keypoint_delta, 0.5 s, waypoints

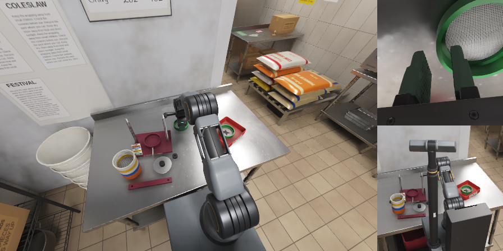R -46 692 611, 0 100 0, -15 0 99, 26. Base. Head -18 48. Camera 747, 0 75 66, 100 0 0

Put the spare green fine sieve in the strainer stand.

R500527500501499500501499500 B500500500
